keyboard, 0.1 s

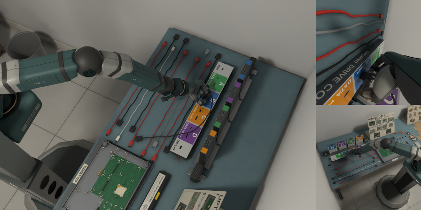R 114 1383 706, 65 61 -45, 46 15 88, 9, tips 17 30 107, 18 62 108, 6 45 62. Base. Camera 1431, -7 89 45, 100 7 0

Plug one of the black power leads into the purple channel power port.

> x9
